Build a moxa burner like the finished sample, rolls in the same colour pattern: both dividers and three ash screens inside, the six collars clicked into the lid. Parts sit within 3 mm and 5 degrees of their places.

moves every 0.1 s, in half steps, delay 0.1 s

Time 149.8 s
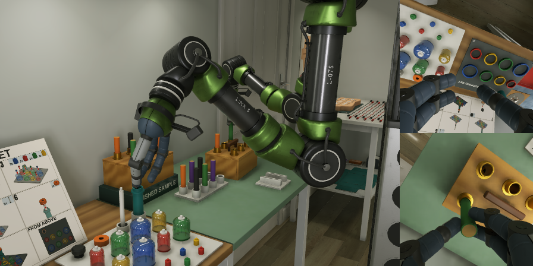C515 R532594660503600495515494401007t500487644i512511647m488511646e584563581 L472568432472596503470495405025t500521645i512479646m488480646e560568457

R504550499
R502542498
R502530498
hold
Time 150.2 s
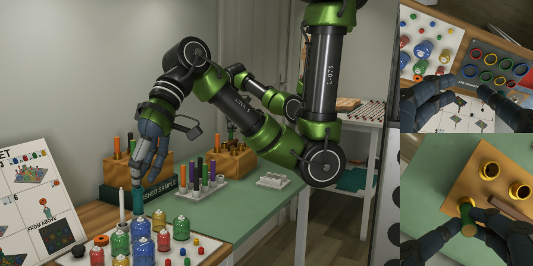C515 R532600660503600495515494401007t500487644i512511647m488511646e585564580 L471568432472596503470495405025t500521645i512479646m488480646e560568457

hold
Rt500511496i500487495
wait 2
R504502497t500506498i500494497m500495498
R504500497t500501500i500500501m500500501
R504498497t500499500i500502500m500502500
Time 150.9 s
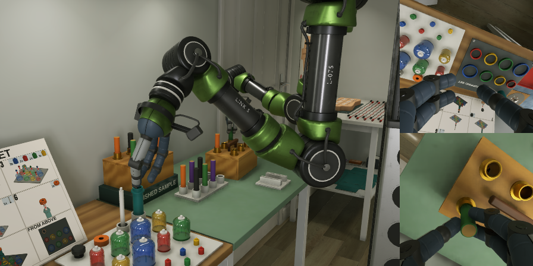C515 R532602660503600495515495401008t500486645i512512647m488511646e585564580 L471568432472596503470495405025t500521645i512479646m488480646e560568457

Rt500497500i500503500m500503500
Rt500496499i500504499m500504499
Rm500504500
R502498500m500503500
Rt500499501i500503500m500503500
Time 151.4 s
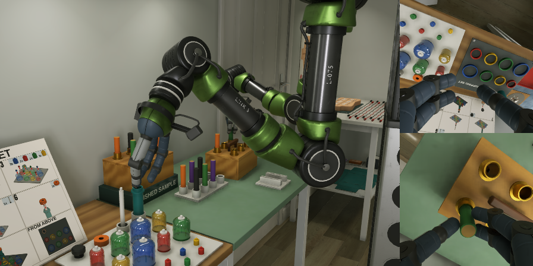C515 R532602660503600495515494401015t500483644i512515646m488515646e585564579 L471568432472596503470495405025t500521645i512479646m488480646e560568457

R500496500t500499501m500503500
R502482500
R502464498
R501440494
R495426487t500498500i500502500m500501500
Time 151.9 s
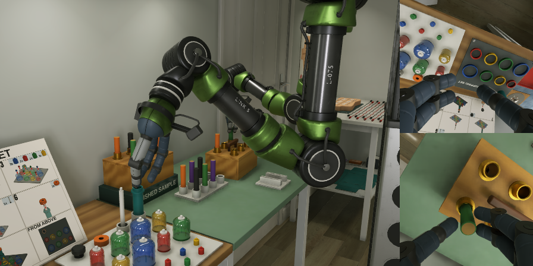C515 R532600660503600495515494401020t500481645i512518647m488518646e585564580 L471568432472596503470495405025t500521645i512479646m488480646e560568457

R478436453500496500500
R459456418502494500500i500501500
R442482385502494502500
R433500369502494502500
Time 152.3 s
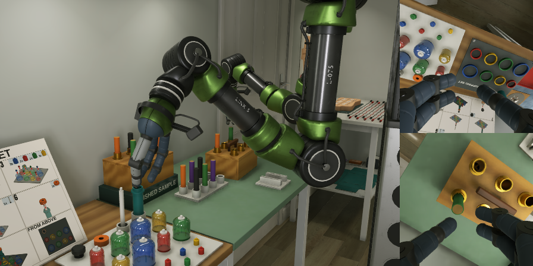C515 R529590655503600495516495401023t500479645i512519647m488519646e584564579 L472568432472596503470495405025t500521645i512479646m488480646e560568457

R431514359502492502500
R428522357502492502500
R428528357503492504500
R431534359503492504500
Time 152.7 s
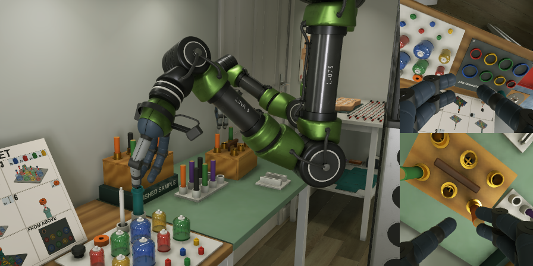C515 R518591634502600497520497402023t500479645i512519647m488519646e586566571 L471568432472596503470495405025t500521645i512479646m488480646e560568457

R431540361503492504500
R434544364502492502500
R439544378
R448542394500494502500
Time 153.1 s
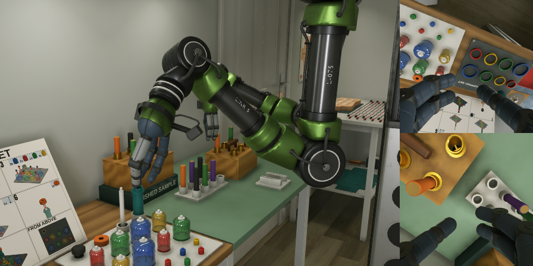C515 R507597613501600499524499403023t500479645i512519647m488519646e587566564 L471568432472596503470495405025t500521645i512479646m488480646e560568457

R462540422500496502500
R475536448
R488526472
hold
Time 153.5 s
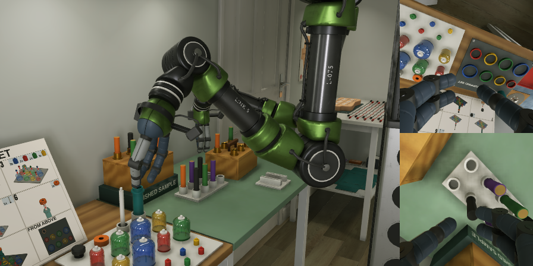C515 R501603599501600500526500403023t500479645i512519647m488519646e586566562 L471568432473596503470495405025t500521645i512479646m488480646e560568457

hold
hold
hold
hold
hold
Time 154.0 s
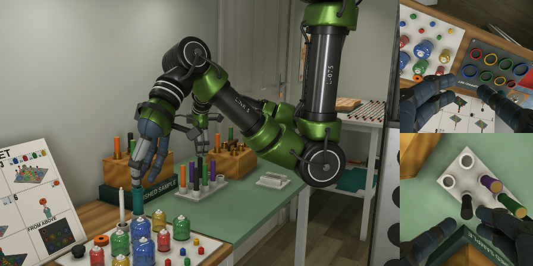C515 R499605597500600500526500404023t500479645i512519647m488519646e587567562 L471568432472596503470495405025t500521645i512479646m488480646e560568457

hold
R502498502
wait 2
R502516502
R503534504
R505546503
R504546501t500503500i500496500m500496500
